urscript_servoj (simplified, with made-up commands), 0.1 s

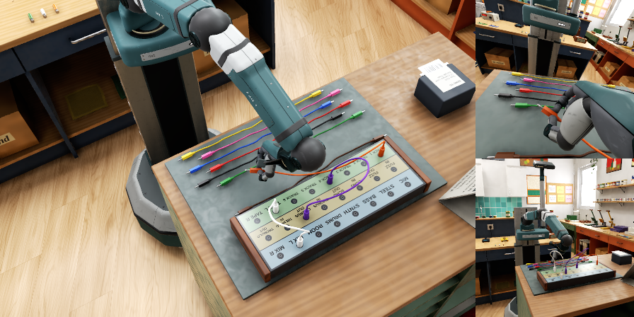R joints -17 72 48 99 -136, 570 116 73, -4 -45 -89, -95 29 -10, 1, tips 18 34 106, 19 57 108, 6 45 63. Torso joints 706. Base. Camera 1245 -135 1147, -56 16 -81, 38 92 -7
servoj([-0.2880, 1.2529, 0.8453, 1.7308, -2.3817])
rq_move(251)
set_thumb([0.018, 0.034, 0.106])
set_index([0.019, 0.057, 0.108])
set_middle([0.006, 0.045, 0.063])
set_torso([0.706])
set_base([0.000, 0.000, 0.0000])

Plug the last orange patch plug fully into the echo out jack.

servoj([-0.2975, 0.9809, 1.1402, 1.5192, -2.2655])
rq_move(255)
set_thumb([0.018, 0.040, 0.103])
set_index([0.020, 0.051, 0.104])
set_middle([0.006, 0.045, 0.062])
set_base([0.000, 0.000, 0.0003])
